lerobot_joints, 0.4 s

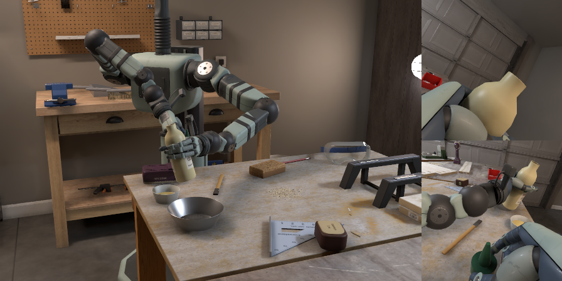R joints 121 -15 63 98 21 18 18, 377 275 109, -23 58 -78, 93 38 0, 17, tips 14 19 104, 13 57 105, 5 38 53, -9 37 47. L joints 41 67 119 95 -30 15 -37, 641 357 159, 80 -60 -6, -58 -76 -29, 22, tips 12 -14 105, 14 -52 102, 3 -44 104, -11 -48 102. Torso joints 707. Camera 1644 952 495, -88 -41 -26, -42 91 0
{"right_j1.pos": 120.9, "right_j2.pos": -15.2, "right_j3.pos": 63.1, "right_j4.pos": 98.3, "right_j5.pos": 21.2, "right_j6.pos": 18.3, "right_j7.pos": 17.9, "right_grip.pos": 21, "right_thumb_x.pos": 13.6, "right_thumb_y.pos": 18.6, "right_thumb_z.pos": 104.2, "right_index_x.pos": 12.6, "right_index_y.pos": 57.5, "right_index_z.pos": 105.3, "right_middle_x.pos": 5.5, "right_middle_y.pos": 38.1, "right_middle_z.pos": 52.5, "right_ring_x.pos": -9.0, "right_ring_y.pos": 36.6, "right_ring_z.pos": 46.8, "left_j1.pos": 40.8, "left_j2.pos": 66.8, "left_j3.pos": 119.0, "left_j4.pos": 94.5, "left_j5.pos": -30.0, "left_j6.pos": 15.3, "left_j7.pos": -37.3, "left_grip.pos": 27, "left_thumb_x.pos": 12.5, "left_thumb_y.pos": -13.5, "left_thumb_z.pos": 105.1, "left_index_x.pos": 13.7, "left_index_y.pos": -52.0, "left_index_z.pos": 102.3, "left_middle_x.pos": 3.4, "left_middle_y.pos": -44.2, "left_middle_z.pos": 104.2, "left_ring_x.pos": -10.9, "left_ring_y.pos": -47.7, "left_ring_z.pos": 102.4, "t1.pos": 706.7}

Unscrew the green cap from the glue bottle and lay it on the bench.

{"right_j1.pos": 102.4, "right_j2.pos": -22.6, "right_j3.pos": 67.2, "right_j4.pos": 84.0, "right_j5.pos": 27.0, "right_j6.pos": 23.4, "right_j7.pos": 5.5, "right_grip.pos": 1, "right_thumb_x.pos": 15.2, "right_thumb_y.pos": 37.9, "right_thumb_z.pos": 99.1, "right_index_x.pos": 15.7, "right_index_y.pos": 37.1, "right_index_z.pos": 98.5, "right_middle_x.pos": 5.5, "right_middle_y.pos": 38.1, "right_middle_z.pos": 52.4, "right_ring_x.pos": -9.0, "right_ring_y.pos": 36.7, "right_ring_z.pos": 46.9, "left_j1.pos": 41.2, "left_j2.pos": 67.0, "left_j3.pos": 115.8, "left_j4.pos": 90.0, "left_j5.pos": -31.5, "left_j6.pos": 11.0, "left_j7.pos": -49.7, "left_grip.pos": 4, "left_thumb_x.pos": 17.4, "left_thumb_y.pos": -57.5, "left_thumb_z.pos": 85.2, "left_index_x.pos": 15.2, "left_index_y.pos": -18.2, "left_index_z.pos": 89.0, "left_middle_x.pos": 5.4, "left_middle_y.pos": -23.2, "left_middle_z.pos": 95.2, "left_ring_x.pos": -9.9, "left_ring_y.pos": -39.7, "left_ring_z.pos": 99.4, "t1.pos": 707.0}
